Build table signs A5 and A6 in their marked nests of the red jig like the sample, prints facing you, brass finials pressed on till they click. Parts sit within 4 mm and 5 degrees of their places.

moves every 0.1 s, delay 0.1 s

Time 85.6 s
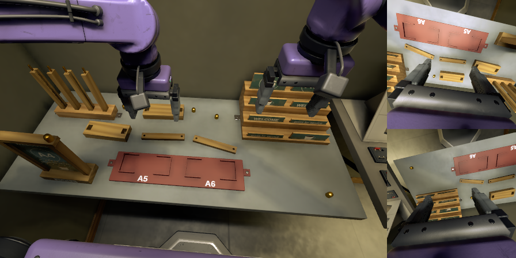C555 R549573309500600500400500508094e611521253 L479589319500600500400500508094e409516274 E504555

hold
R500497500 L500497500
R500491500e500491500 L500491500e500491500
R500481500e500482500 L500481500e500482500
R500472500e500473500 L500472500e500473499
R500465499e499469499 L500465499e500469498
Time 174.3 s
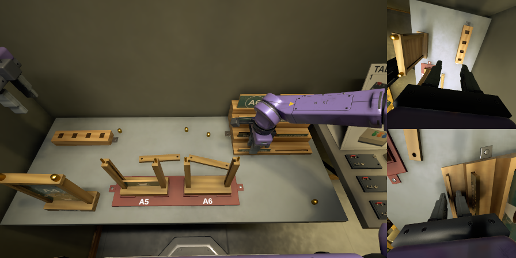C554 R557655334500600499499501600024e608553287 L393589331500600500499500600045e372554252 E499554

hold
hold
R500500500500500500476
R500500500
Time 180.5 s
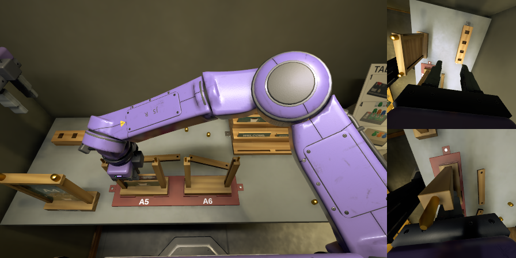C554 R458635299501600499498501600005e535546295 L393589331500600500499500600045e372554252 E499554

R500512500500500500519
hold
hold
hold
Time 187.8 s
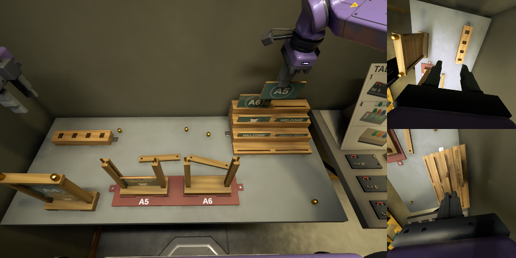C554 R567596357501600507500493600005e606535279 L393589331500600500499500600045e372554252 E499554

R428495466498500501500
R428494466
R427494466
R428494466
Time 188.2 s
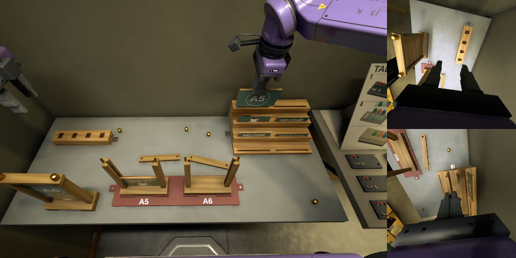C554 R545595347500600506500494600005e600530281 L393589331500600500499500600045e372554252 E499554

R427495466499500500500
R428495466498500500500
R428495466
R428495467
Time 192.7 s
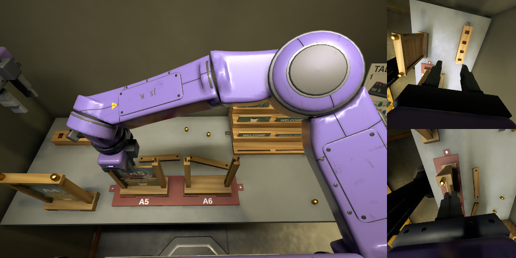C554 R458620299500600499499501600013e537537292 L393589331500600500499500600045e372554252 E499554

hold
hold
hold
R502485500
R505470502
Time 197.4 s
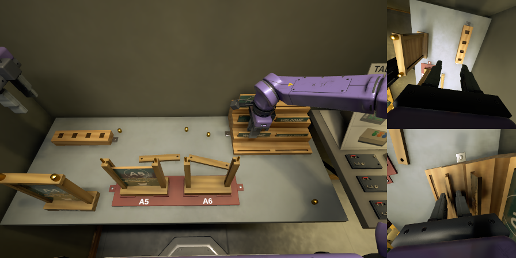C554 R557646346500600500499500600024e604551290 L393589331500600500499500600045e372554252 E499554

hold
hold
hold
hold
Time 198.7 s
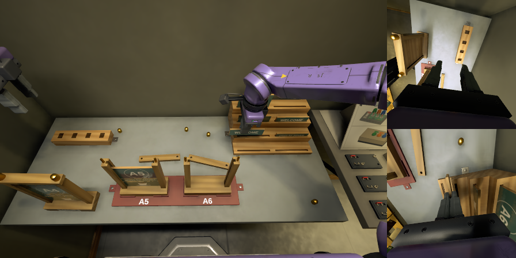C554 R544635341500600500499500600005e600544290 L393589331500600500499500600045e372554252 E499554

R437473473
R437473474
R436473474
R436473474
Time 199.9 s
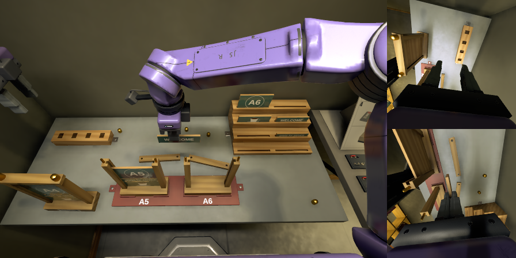C554 R486610318501600500500500600005e563532295 L393589331500600500499500600045e372554252 E499554

R438474474
R441475474
R452484474
R465494475
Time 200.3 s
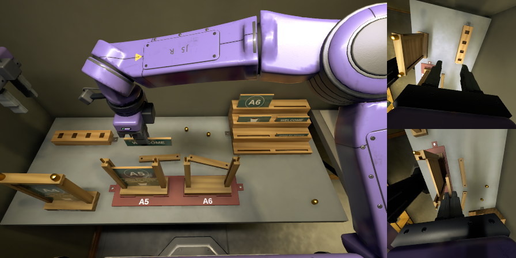C554 R467602310501600500500500600005e547531292 L393589331500600500499500600045e372554252 E499554

R481501481
R491502489
hold
hold
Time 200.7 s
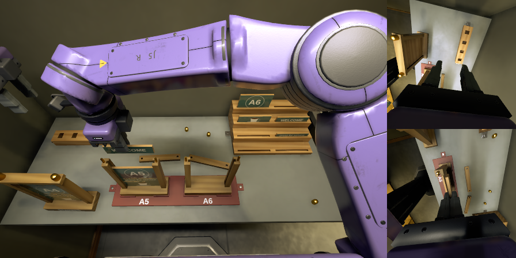C554 R458600304500600500499500600005e540531290 L393589331500600500499500600045e373554252 E499554

hold
hold
R500501493
R501502487
R501503484
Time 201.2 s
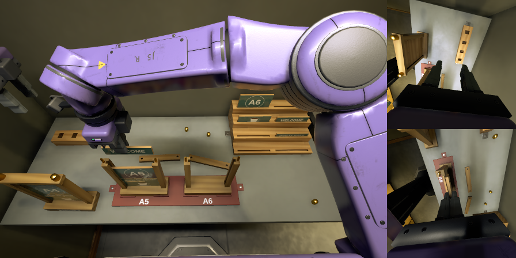C554 R458600303500600500499500600005e540531289 L393589331500600500499500600045e372554252 E499554

R501503486
R500503491
R500505496
R500507499
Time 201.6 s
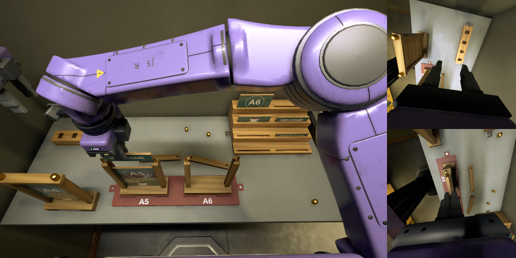C554 R458601299500600500499500600005e540531289 L393589331500600500499500600045e372554252 E499554

R500509500
R500507500
hold
hold
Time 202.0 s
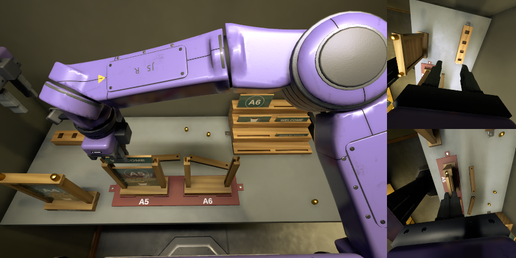C554 R458604299500600500499500600005e540531290 L393589331500600500499500600045e372554252 E499554

hold
R501500500
hold
R501501500
R500509500
R500517500
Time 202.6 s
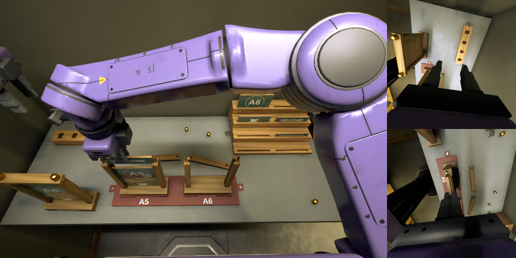C554 R458604299500600500499500600005e540532290 L393589331500600500499500600045e372554252 E499554

R500521500
R500520500
R501514499
R501508499500500501519
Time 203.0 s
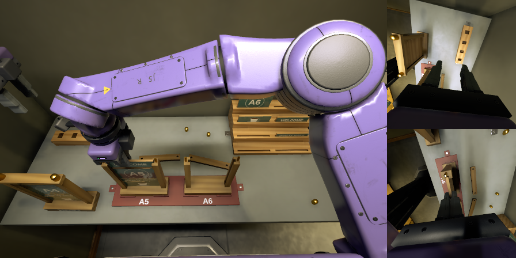C554 R458610299500600500499500600005e539534291 L393589331500600500499500600045e372554252 E499554

hold
R500501500
hold
hold
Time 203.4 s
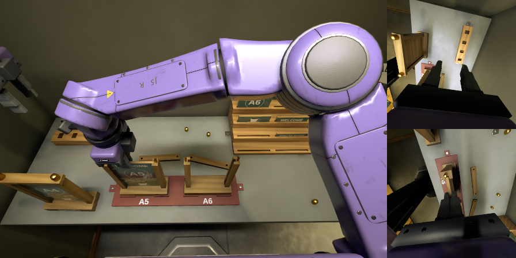C554 R458611299500600500500500600005e539535292 L393589331500600500499500600045e372554252 E499554

hold
hold
hold
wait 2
R504486502
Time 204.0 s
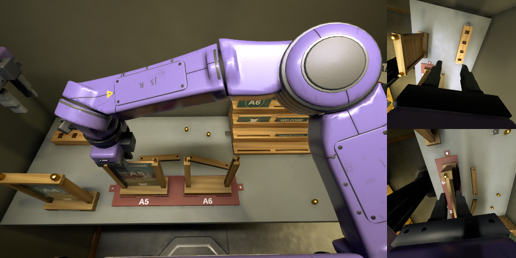C554 R458612299500600500499500600024e539535292 L393589331500600500499500600045e372554252 E499554

R510472505
R526463513e527479496
R543463522e541477498
R558472529e553481500
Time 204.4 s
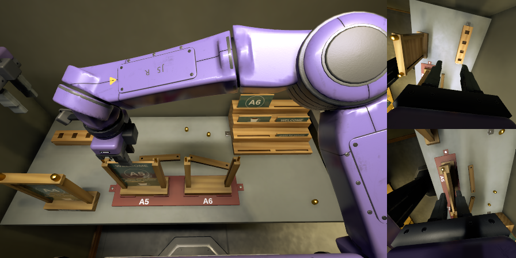C554 R462604301499600500499500600024e543532291 L393589331500600500499500600045e373554252 E499554

R566482534e559487501
R569497536
R569509536
R569519535
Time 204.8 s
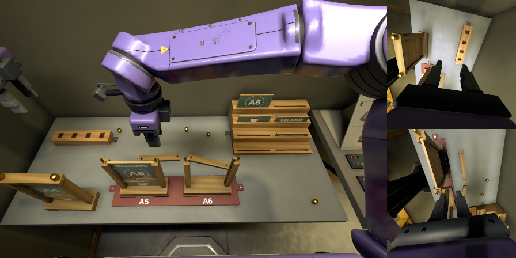C554 R481599311499600500500500600024e559527291 L393589331500600500499500600045e372554252 E499554

R568524535
R568527534
R568527534
R568527534
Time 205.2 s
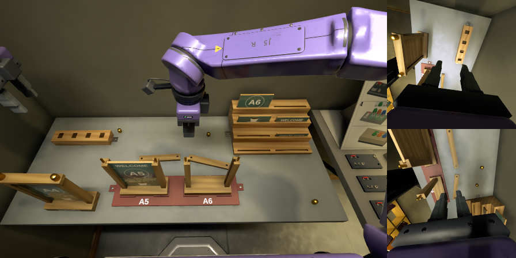C554 R501606321499600500499500600024e576530292 L393589331500600500499500600045e372554252 E499554

R568527534
R568527535
R568527534
R568527535500500499500
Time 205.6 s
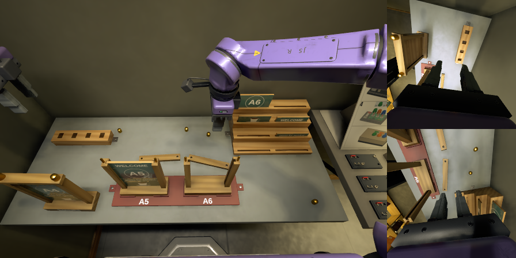C554 R522614332499600500499500600024e590535291 L393589331500600500499500600045e372554252 E499554

R567527534
R567527534
R564526533
R557522529
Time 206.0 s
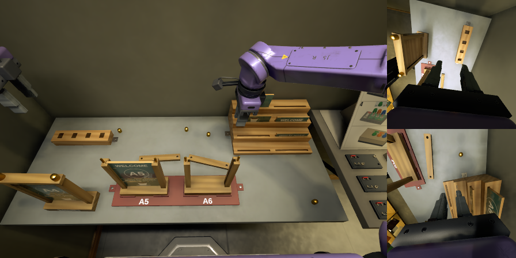C554 R542622342499600500499500600024e600540288 L393589331500600500499500600045e372554252 E499554

R547518524
R531512515
R516506508
hold
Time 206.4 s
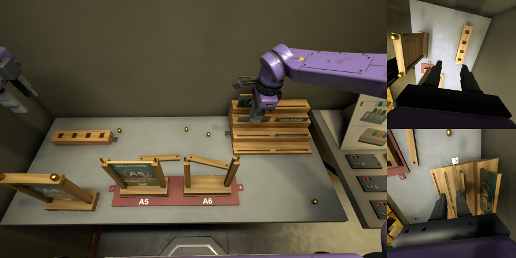C554 R556628349499600500499500600024e605545287 L393589331500600500499500600045e372554252 E499554

hold
hold
hold
R500502511
R499506520
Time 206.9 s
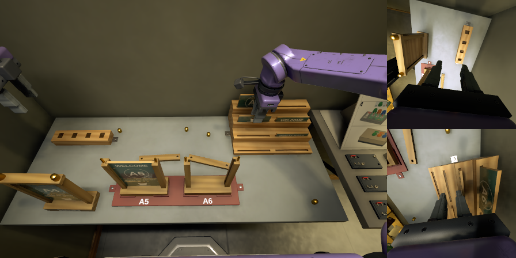C554 R557628350500600500499500600024e605545287 L393589331500600500499500600045e372554252 E499554

R499512525500499499500
R499518523
R499521515
R500522508
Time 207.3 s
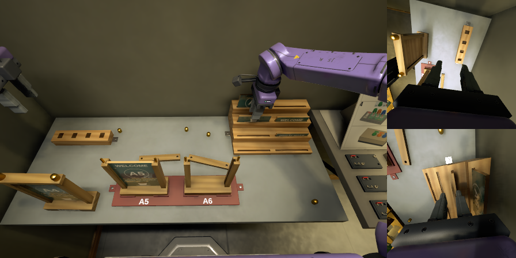C554 R557631356500600499499501600024e601547291 L393589331500600500499500600045e372554252 E499554

R500516502
R500510500
R500505500
hold
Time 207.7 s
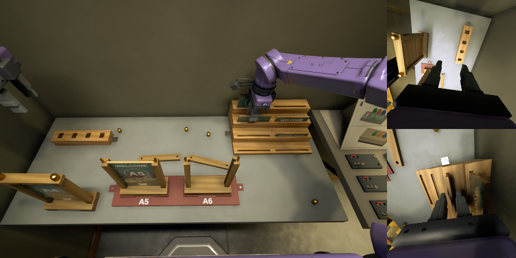C554 R556636358501600500498500600024e599550293 L393589331500600500499500600045e372554252 E499554

hold
R500500500500500500476
hold
hold
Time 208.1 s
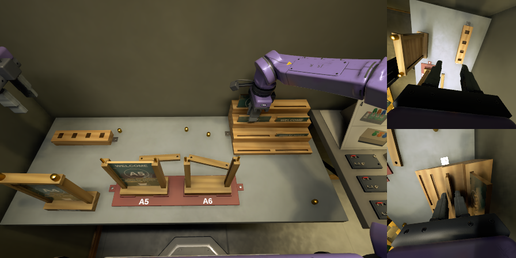C554 R556637358501600500499500600006e599551293 L393589331500600500499500600045e372554252 E499554

hold
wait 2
R499487498
R495475494
R484465482e503477489
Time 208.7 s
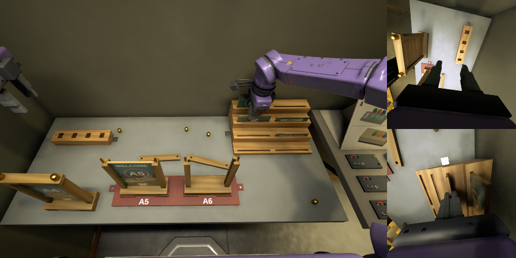C554 R556636358501600500498500600005e599550293 L393589331500600500499500600045e372554252 E499554

R472463468e502474488
R461464457e501472487
R455464450
R453464448
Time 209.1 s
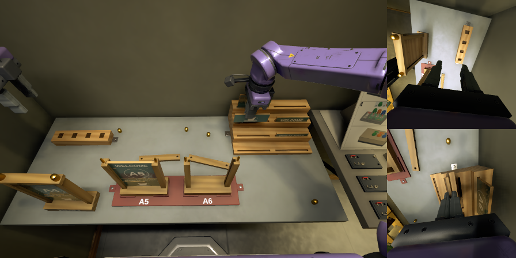C554 R548625349501600500499500600005e600543290 L393589331500600500499500600045e372554252 E499554

R452464447
R452464446
R451464446
R451464446
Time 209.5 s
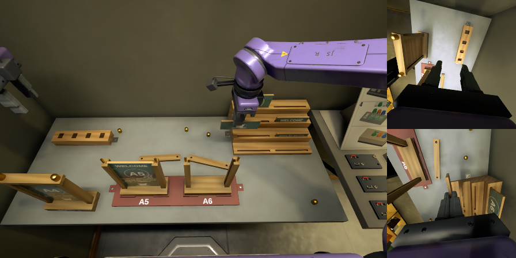C554 R534614333501600501498500600005e599536286 L393589331500600500499500600045e372554252 E499554

R451464446
R452464446
R454466448
R463476452
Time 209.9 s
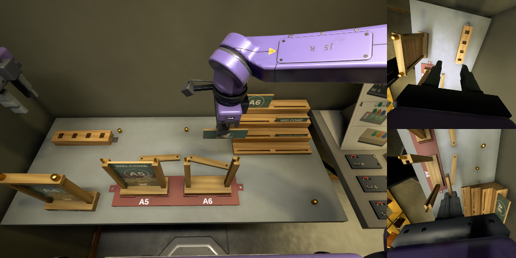C554 R519603317501600500499500600005e594529284 L393589331500600500499500600045e372554252 E499554

R473488459
R484497471
hold
hold
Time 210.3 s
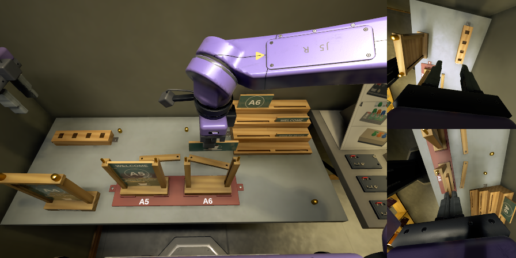C554 R511598305501600500498500600005e590525284 L393589331500600500499500600045e372554252 E499554

hold
hold
R500502493
R501503487
R501504485
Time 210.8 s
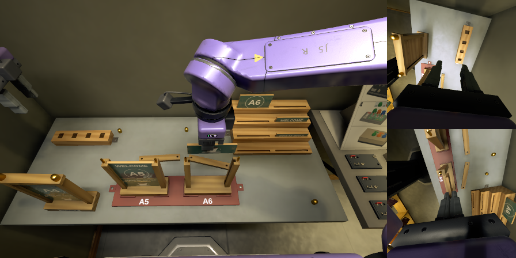C554 R510599304501600500499500600005e589525284 L393589331500600500499500600045e372554252 E499554

R501503487
R501504492
R500505496
R500507499
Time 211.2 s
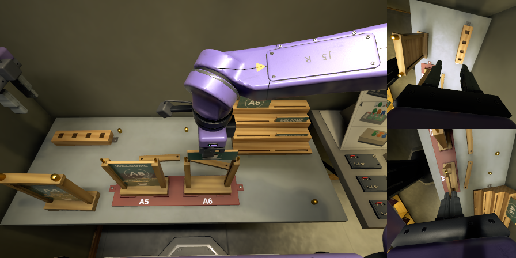C554 R510600300501600500498500600005e590525283 L393589331500600500499500600045e372554252 E499554

R500509500
hold
hold
hold
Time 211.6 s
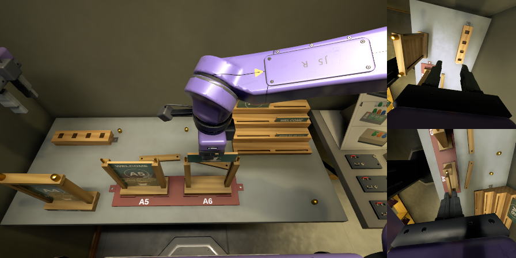C554 R510602300501600500498500600005e590526284 L393589331500600500499500600045e372554252 E499554

hold
hold
R500515500
R500531500e495508509
R501551500e491515516
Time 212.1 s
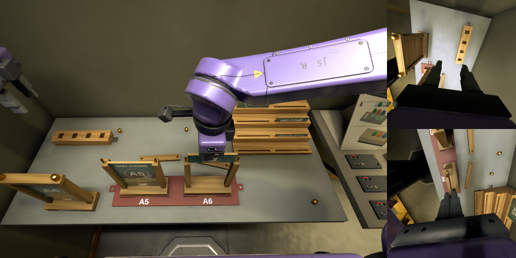C554 R510603300501600500499500600005e590526284 L393589331500600500499500600045e372554252 E499554

R500564500e488520520
R500572500e485525524
R500574499e482528525
R500570499
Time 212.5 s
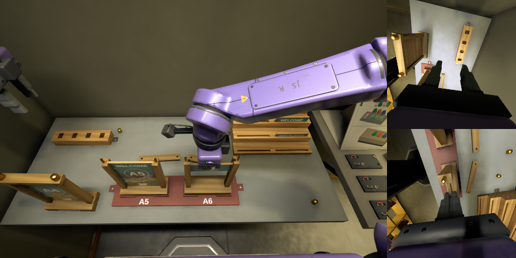C554 R510620300501600499499501600005e586531290 L393589331500600500499500600045e372554252 E499554

R501562499
R501548499 L500500500
R501535500
R500521500
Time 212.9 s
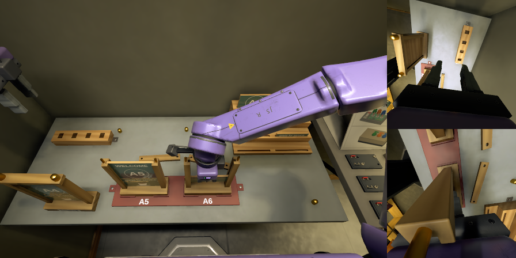C554 R511640300501600499499501600005e581540297 L393589331500600500499500600045e372554252 E499554

R500511500500500501519
hold
hold
hold
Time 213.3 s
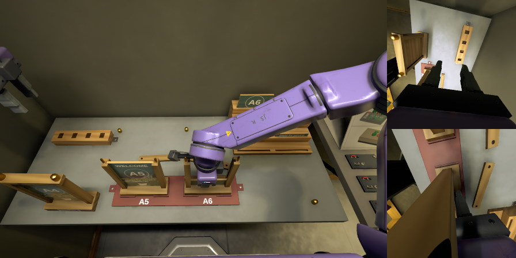C554 R511645300500600499499501600024e579542298 L393589331500600500499500600045e372554252 E499554

R500500500
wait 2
R500485500
R500470500
R501453503
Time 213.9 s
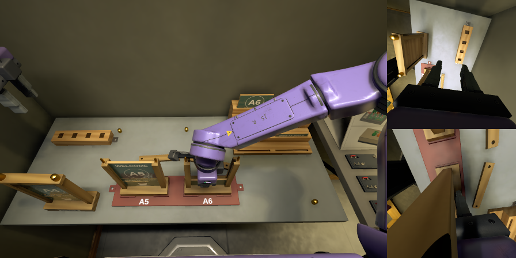C554 R510644300500600499498501600024e580542298 L393589331500600500499500600045e372554252 E499554

R504445508
R512445521
R520451537
R527463552
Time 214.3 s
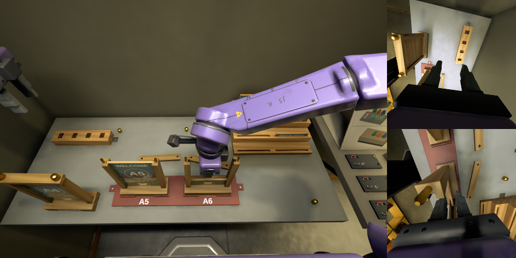C554 R512628303500600500499500600024e585536293 L393589331500600500499500600045e372554252 E499554

R533477559
R542493557
R551506550
R561515538
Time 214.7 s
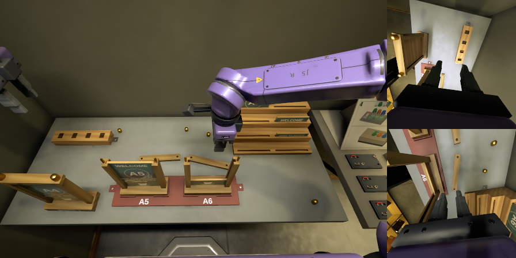C554 R522621320500600499498501600024e593534289 L393589331500600500499500600045e372554252 E499554

R569519527
R573520519
R575520515
R575520514
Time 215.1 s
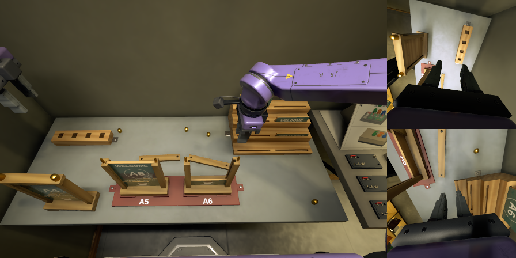C554 R542626329500600499499501600024e604539284 L393589331500600500499500600045e372554252 E499554

R576520513
R576520513
R576520513
R576519514
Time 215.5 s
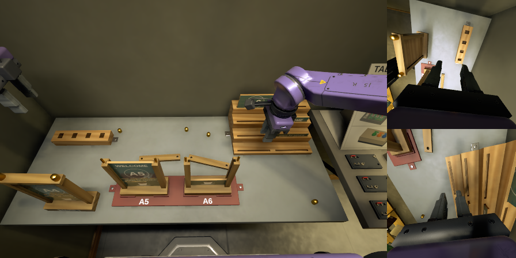C554 R565632333499600499498501600024e615544276 L393589331500600500499500600045e372554252 E499554

R573519513501501499500
R564516512
R552514509
R534509506
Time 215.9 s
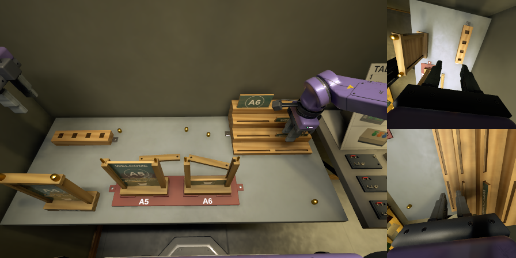C554 R587638337499600500499500600024e622549269 L393589331500600500499500600045e372554252 E499554

R519505503
hold
hold
hold
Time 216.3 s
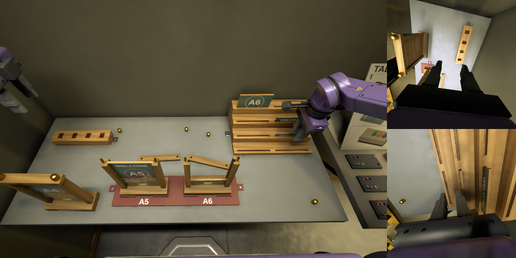C554 R593639338500600500499500600024e624551268 L393589331500600500499500600045e372554252 E499554

hold
R499502510
R499506520
R498512525
R498518523
